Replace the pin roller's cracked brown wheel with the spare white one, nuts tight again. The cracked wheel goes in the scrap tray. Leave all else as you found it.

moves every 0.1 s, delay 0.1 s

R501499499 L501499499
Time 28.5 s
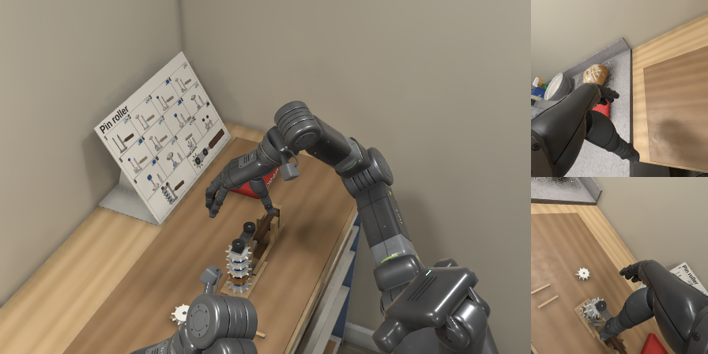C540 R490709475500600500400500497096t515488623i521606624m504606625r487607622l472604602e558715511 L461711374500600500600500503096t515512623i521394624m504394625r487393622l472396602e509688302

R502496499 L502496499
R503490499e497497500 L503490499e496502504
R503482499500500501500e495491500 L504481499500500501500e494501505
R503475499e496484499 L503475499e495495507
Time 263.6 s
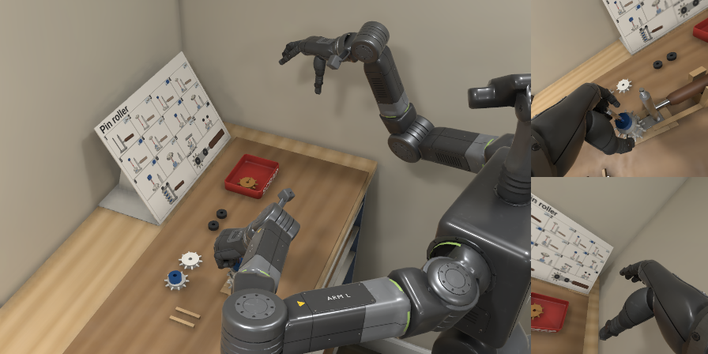C540 R523694582470592524427462557096t515488623i521606624m504606625r487607622l472604602e595726561 L487753480506599514592500461042t515493624i515415625m506456574r490459566l478460558e498687386

L501473500l501501501
L501465500
L501460500
L501458500e504483497
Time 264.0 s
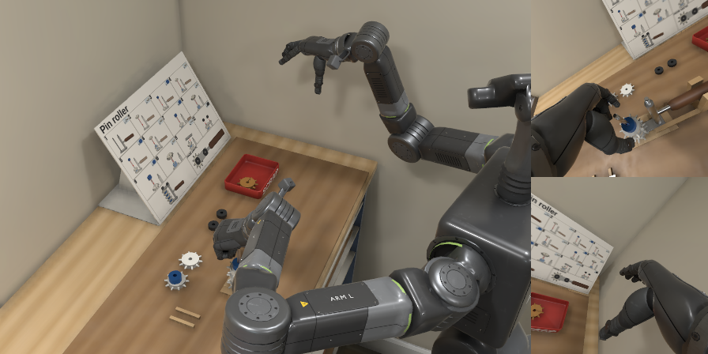C540 R523694582470592524427462557096t515488623i521606624m504606625r487607622l472604602e595726561 L487744480506599514592500461042t515492624i515415625m506456574r490460566l479461559e499684385

L497464503
L489473508
L478487514
L467495522
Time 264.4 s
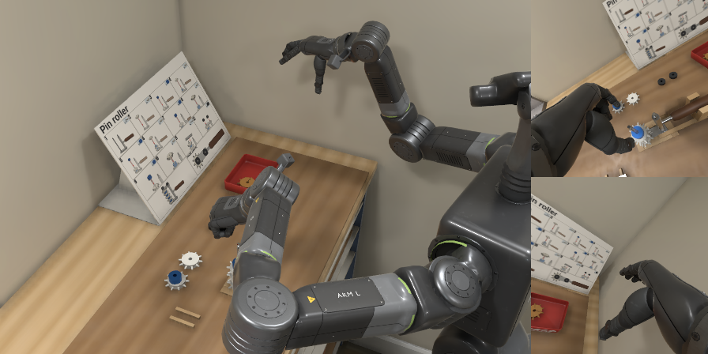C540 R523694582470592524427461557096t515488623i521606624m504606625r487607622l472604602e595726560 L485730481506599514592500461042t515492624i515414625m506456574r490460566l479461560e500679385

L460502527e493497526
L456505528
L459512526
L464522523
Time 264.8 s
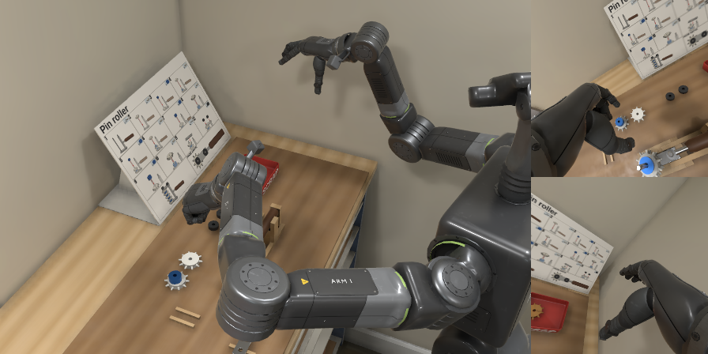C540 R523694583470592524427462557096t515488623i521606624m504606625r487607622l472604602e595726560 L469730491507599514592499461042t515492624i515414625m506456574r490460566l479461560e497678395

L474534516
L485545509e495516516
L495550503501499501500
L500549500
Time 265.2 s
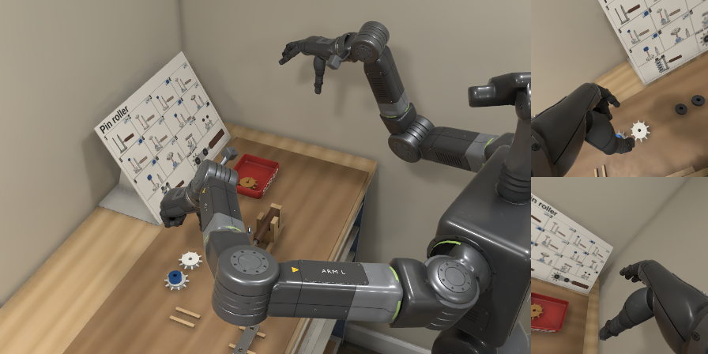C540 R523694582470592524427462557096t515488623i521606624m504606625r487607622l472604602e595726560 L457743498507599514592499461042t515492624i515414625m506456574r490460566l479461560e494683404

L501541499
L501530500
L501517500
hold
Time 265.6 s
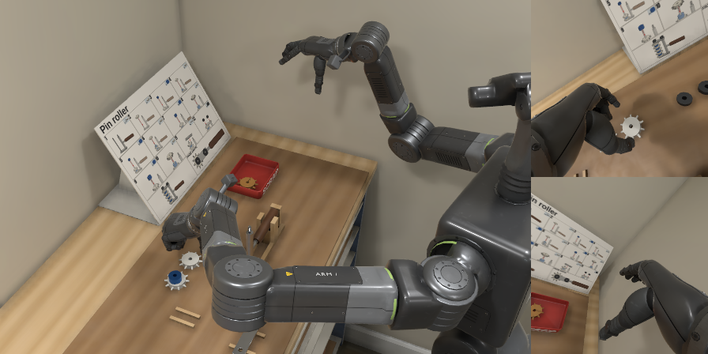C540 R523694582470592524427462557096t515488623i521606624m504606625r487607622l472604602e595726560 L457760498506599514592500462042t515492624i515414625m506456574r490460566l479461560e493691407

hold
hold
hold
L501507500
L501516500
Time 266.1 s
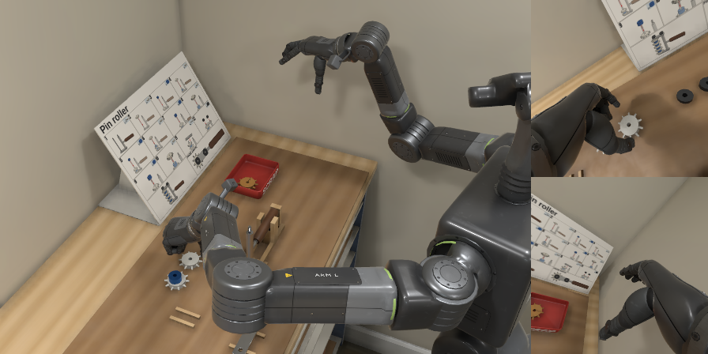C540 R523694582470592524427461557096t515488623i521606624m504606625r487607622l472604602e595726560 L457762498506599514592500462042t515492624i515414625m506456574r490460566l479461560e493692407

L501520500e499509507
L501517500e500505504
L501509500
hold
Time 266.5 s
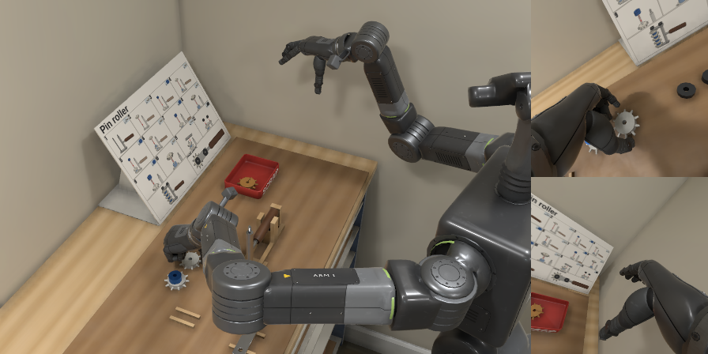C540 R523694582470592524427462557096t515488623i521606624m504606625r487607622l472604602e595726560 L457769498506599514592500462042t515492624i515414625m506456574r490460566l479461560e493695408

L502499500
hold
hold
Lt500495500i500506500
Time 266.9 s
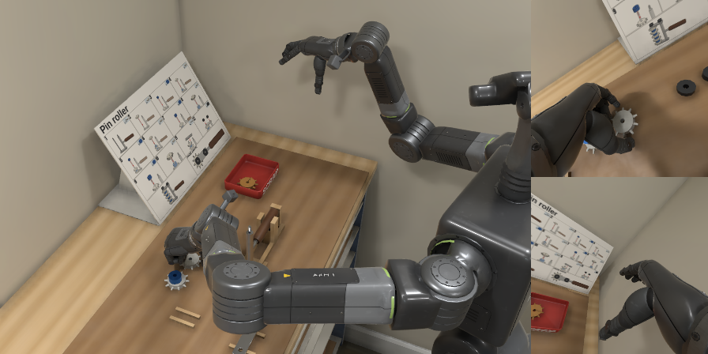C540 R523694582470592524427462557096t515488623i521606624m504606625r487607622l472604602e595726560 L457771498506599514592500462042t515492624i515414625m506456574r490460566l479461560e493695409

Lt500489500i500512500
Lt500488500i500512500
Lt500490500i500512500
Lt500491500i500512500
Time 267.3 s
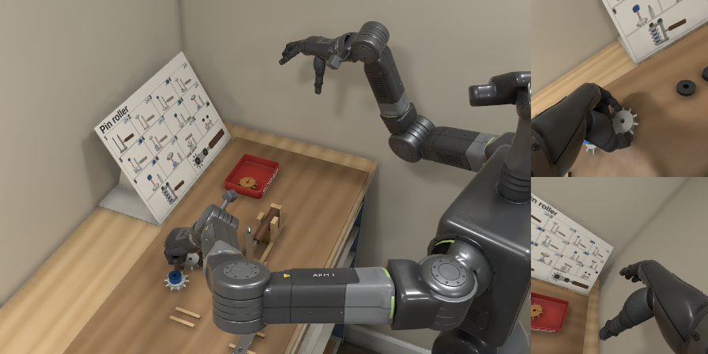C540 R523694582470592524427462557096t515488623i521606624m504606625r487607622l472604602e595726560 L457771498506599514592500462027t515482624i515425625m506456574r490460566l479461560e493695409

Lt500502500i500504500
Lt501494499i502508498m500500499r500500499l500500499
Lt502484496i503516495m500500497r500500497l500500497
Lt502475494i503521493l501500497
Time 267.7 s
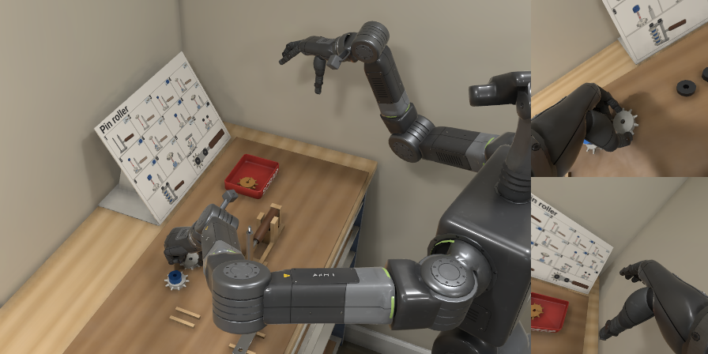C540 R523694582470592524427462557096t515488623i521606624m504606625r487607622l472604602e595726560 L457770498506599514592500462025t515482624i515429625m506456573r490460565l479461559e493695409

Li502520494m500500497r500500497
Lt502475494i503523494m500500497r500500497l501499498
Lm500500497l500500498
Lt501479495i502520495m500500497r500500497l500500498
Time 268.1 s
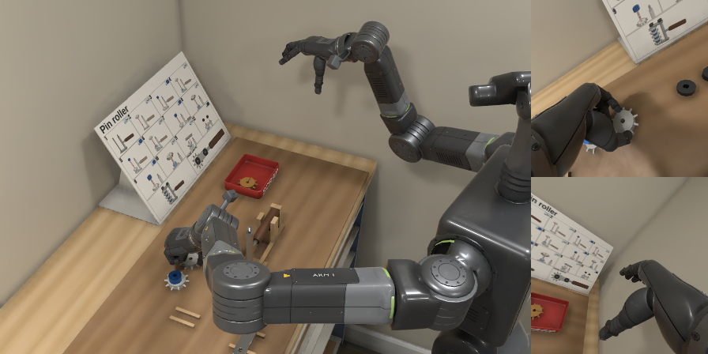C540 R523694582470592524427462557096t515488623i521606624m504606625r487607622l472604602e595726560 L457771498506599514592500462023t515480624i516429625m506456569r490460562l479460556e493695409

Lt501486498i500513497m500500497r500500497l500500498
Lt501489498i500511497m500500497l500499498
L501497500i501511498m500500497r500499498l500499498
L501488500m500500497r500499498l500499498
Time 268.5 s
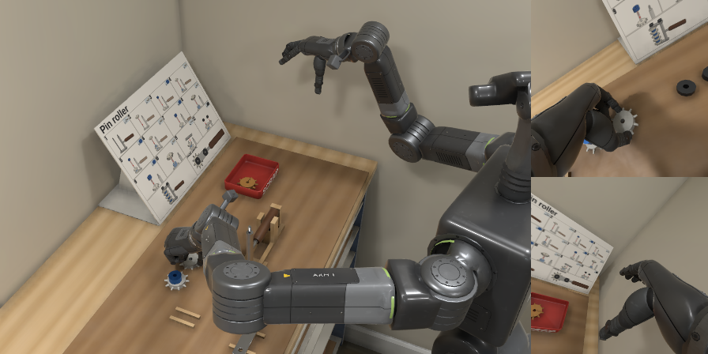C540 R523694582470592524427462557096t515488623i521606624m504606625r487607622l472604602e595726560 L457770498506599514592500462023t515481624i515429625m506456566r491460559l479460553e493695409

L501477500m500499498
L501463500
L502452499m500499499r499499499l500499499
Re500500501 L502444500e503475494
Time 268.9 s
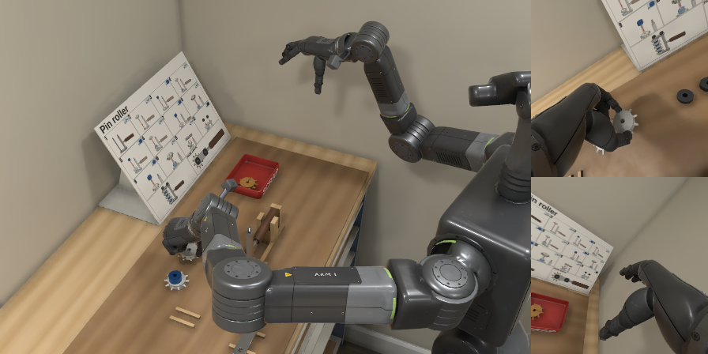C540 R523694582470592524427462557096t515488623i521606624m504606625r487607622l472604602e595726560 L457760498506599515592500462024t515481624i514429626m506456563r491459557l479459552e493692407

L503443499e504474494
L509446495t501486498i502514497r500498499e505476491
L517450490
L530463482
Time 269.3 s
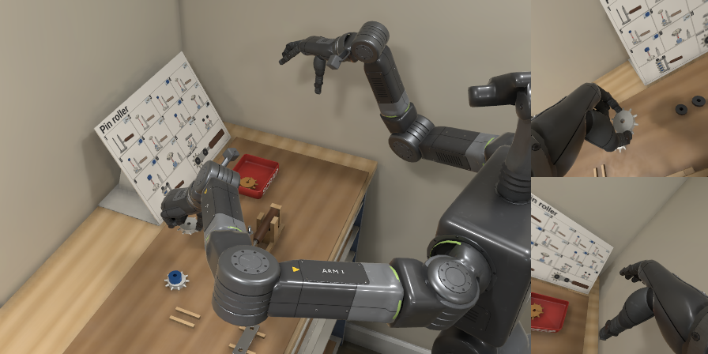C540 R523694582470592524427462557096t515488623i521606624m504606625r487607622l472604602e595726561 L459738497506599515592500462024t515481624i514429626m506455563r490458556l478458551e495682403

L540476475t501484497i502516496
L547487471t502481496i503519495e508495469
L547492471t502479495i503521494e509496471
L542498475t502476494i504523493
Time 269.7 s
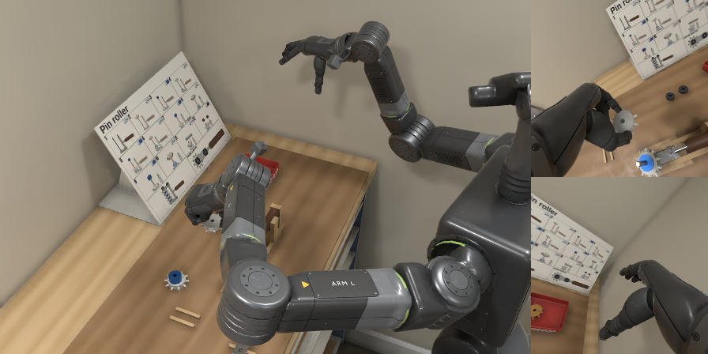C540 R523694582470592524427462557096t515488623i521606624m504606625r487607622l472604602e595726561 L475729487505599515592501462023t515480624i515429625m506455563r490457556l478458551e498678392

L534504479t502475494i504524493
L521510488
L511515494
L504511498t501483496i501517495
